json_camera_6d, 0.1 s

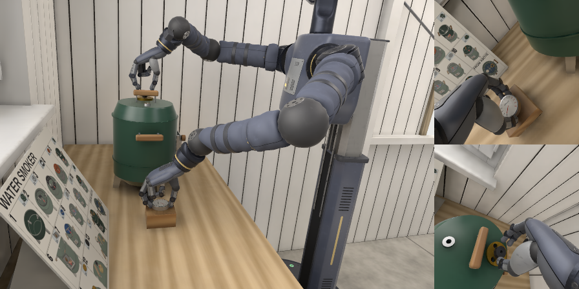R -244 -199 1085, -9 95 30, -100 -8 -2, 30, tips 14 24 124, 24 69 125, 6 69 125, -10 40 65, -22 39 59. L -161 165 910, -9 95 31, 100 8 4, 39, tips 15 -19 124, 24 -73 125, 6 -73 125, -10 -40 62, -21 -40 56. Base. Camera 1251, 8 -95 -30
{"right": {"position": [-0.244, -0.199, 1.085], "rotation": [-0.005, 0.300, -0.954, -0.996, -0.083, -0.021], "gripper": 0.030, "thumb": [0.014, 0.024, 0.124], "index": [0.024, 0.069, 0.125], "middle": [0.006, 0.069, 0.125], "ring": [-0.010, 0.040, 0.065], "little": [-0.022, 0.039, 0.059]}, "left": {"position": [-0.161, 0.165, 0.910], "rotation": [-0.011, -0.309, 0.951, 0.996, 0.078, 0.037], "gripper": 0.039, "thumb": [0.015, -0.019, 0.124], "index": [0.024, -0.073, 0.125], "middle": [0.006, -0.073, 0.125], "ring": [-0.010, -0.040, 0.062], "little": [-0.021, -0.040, 0.056]}, "base": [0.000, 0.000, 0.000]}

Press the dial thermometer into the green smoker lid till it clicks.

{"right": {"position": [-0.244, -0.199, 1.085], "rotation": [-0.005, 0.301, -0.954, -0.996, -0.083, -0.021], "gripper": 0.030, "thumb": [0.015, 0.024, 0.124], "index": [0.024, 0.069, 0.125], "middle": [0.006, 0.070, 0.126], "ring": [-0.010, 0.040, 0.065], "little": [-0.021, 0.039, 0.059]}, "left": {"position": [-0.162, 0.165, 0.910], "rotation": [-0.011, -0.309, 0.951, 0.996, 0.079, 0.038], "gripper": 0.024, "thumb": [0.019, -0.062, 0.107], "index": [0.021, -0.049, 0.118], "middle": [0.005, -0.050, 0.116], "ring": [-0.010, -0.040, 0.059], "little": [-0.021, -0.040, 0.054]}, "base": [0.000, 0.000, 0.000]}
